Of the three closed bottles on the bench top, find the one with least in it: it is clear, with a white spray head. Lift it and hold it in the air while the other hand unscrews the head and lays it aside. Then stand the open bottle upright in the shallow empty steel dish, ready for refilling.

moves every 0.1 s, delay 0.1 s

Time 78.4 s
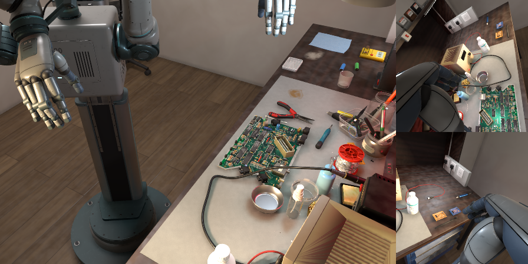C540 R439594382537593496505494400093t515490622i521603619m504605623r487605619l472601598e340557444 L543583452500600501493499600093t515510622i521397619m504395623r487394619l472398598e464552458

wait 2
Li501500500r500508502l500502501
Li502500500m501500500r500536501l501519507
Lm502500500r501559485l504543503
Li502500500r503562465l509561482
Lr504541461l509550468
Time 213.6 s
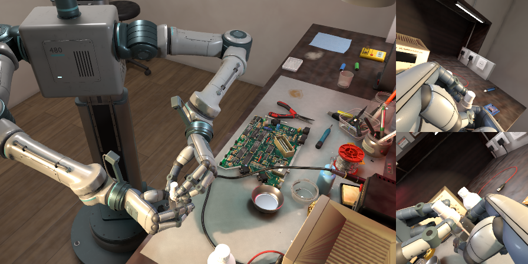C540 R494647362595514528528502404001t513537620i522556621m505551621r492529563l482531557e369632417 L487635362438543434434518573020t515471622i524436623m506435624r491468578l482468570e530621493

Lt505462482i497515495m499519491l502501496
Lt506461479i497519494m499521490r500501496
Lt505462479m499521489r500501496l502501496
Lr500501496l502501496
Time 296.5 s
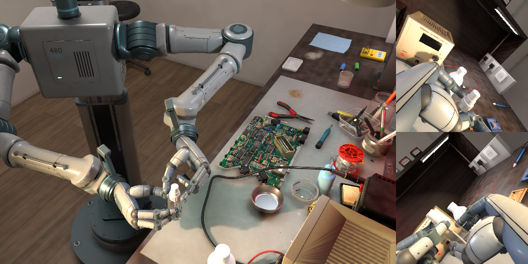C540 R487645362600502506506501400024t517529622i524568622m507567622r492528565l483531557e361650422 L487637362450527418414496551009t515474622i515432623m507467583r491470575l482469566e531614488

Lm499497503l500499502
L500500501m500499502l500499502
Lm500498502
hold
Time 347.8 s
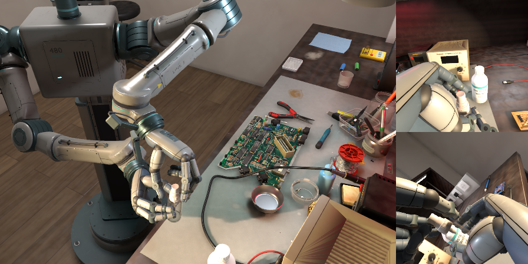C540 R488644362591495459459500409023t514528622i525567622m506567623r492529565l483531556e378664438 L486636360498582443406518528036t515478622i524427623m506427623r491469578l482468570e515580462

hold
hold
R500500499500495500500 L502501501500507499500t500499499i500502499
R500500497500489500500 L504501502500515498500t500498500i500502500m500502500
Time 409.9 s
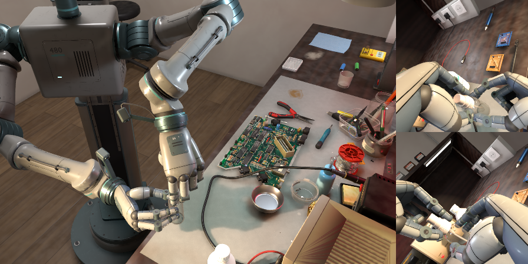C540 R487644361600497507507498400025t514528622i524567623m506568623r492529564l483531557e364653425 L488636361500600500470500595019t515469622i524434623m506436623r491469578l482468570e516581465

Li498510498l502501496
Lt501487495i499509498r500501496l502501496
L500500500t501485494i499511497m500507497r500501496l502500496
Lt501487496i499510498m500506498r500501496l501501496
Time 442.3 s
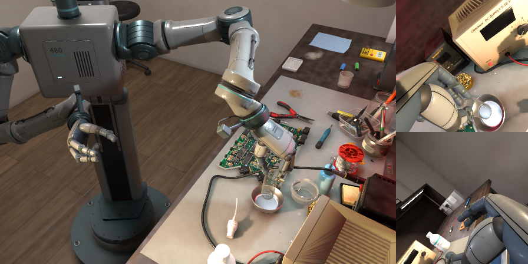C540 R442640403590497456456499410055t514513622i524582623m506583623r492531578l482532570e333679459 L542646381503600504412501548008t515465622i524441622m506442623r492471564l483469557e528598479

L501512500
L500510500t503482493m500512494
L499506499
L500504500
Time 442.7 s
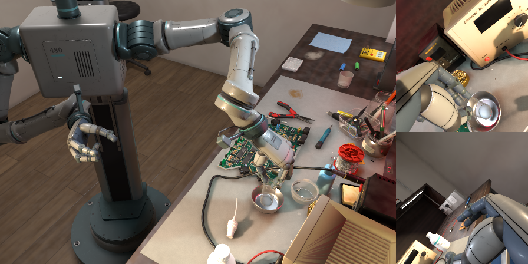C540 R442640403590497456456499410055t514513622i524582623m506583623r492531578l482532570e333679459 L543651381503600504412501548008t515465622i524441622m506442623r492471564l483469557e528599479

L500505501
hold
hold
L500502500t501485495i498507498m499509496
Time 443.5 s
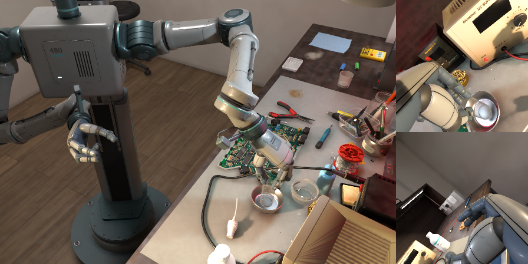C540 R442640403590497456456499410055t514513622i524582623m506583623r492531578l482532570e333679459 L542651381503600503412501548012t515467622i524440622m507440624r493471564l483469557e528599479

L500499500t500513499i501483500m500484499r500499506l500501505
L500491500i499486500r500499507l500501507
L500482500t500508500i499494500m499490500r499500505l500500506
L499472503t500502500i499500500r499500506l500500506
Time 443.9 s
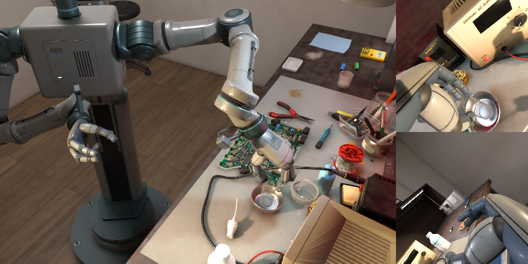C540 R442640403590497456456499410055t514513622i524582623m506583623r492531578l482532570e333679459 L543649381503600503412501548038t515479622i525425623m507426623r492470570l483470562e528598479

L497466507m500501500r499500505l500498507
L495462514501501500500m500501500e502502510
L492463522r500499503l500498504e505513513
L492467526r500499502e505517514
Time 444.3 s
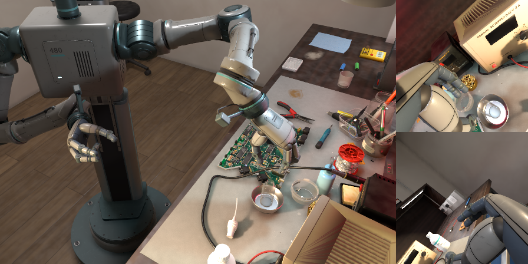C540 R442640403590497456456499410055t514513622i524582623m506583623r492531578l482532570e333678459 L541634385503600504413501549038t515479622i524426623m506426623r491470576l482468568e529599484

L492470525500500501500r500499501l500499502e504516511
L493474522e502510507
L494478519e501506504
L496487511e501505502
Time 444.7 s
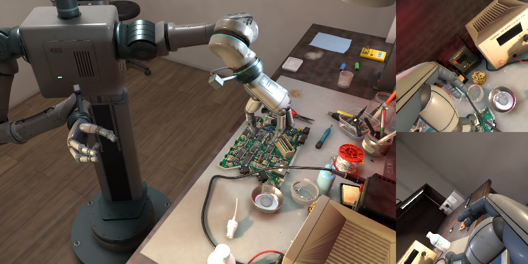C540 R442641403590497456456499410055t514513622i524582623m506583623r492531578l482532570e333679458 L538621396503600503413501549038t515479622i524426623m506426623r491469578l482467570e530605488

Le500500499
hold
hold
hold
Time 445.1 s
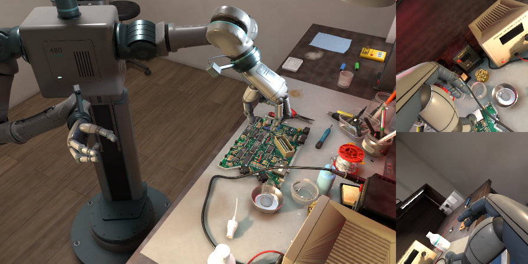C540 R442640403590497456456499410055t514513622i524582623m506583623r492531578l482532570e333679459 L537619398503600504413501549038t515479622i524426623m506426623r491469578l482467570e530605488

hold
hold
hold
hold
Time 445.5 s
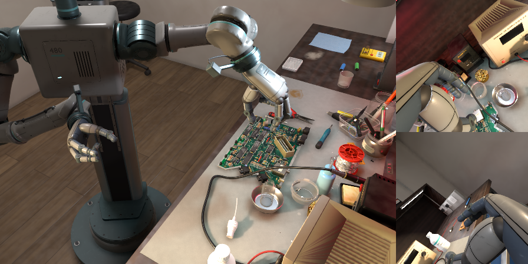C540 R442640403590497456456499410055t514513622i524582623m506583623r492531578l482532570e333679459 L537619398503600504413501549038t515479622i524426623m506426623r491469578l482467570e530605488

hold
hold
hold
hold
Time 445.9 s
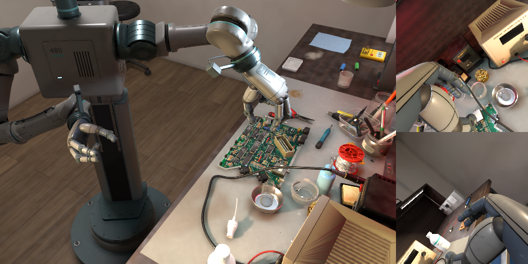C540 R442640403590497456456499410055t514513622i524582623m506583623r492531578l482532570e333679459 L537619398503600504413501549038t515479622i524426623m506426623r491469578l482467570e530605488

done
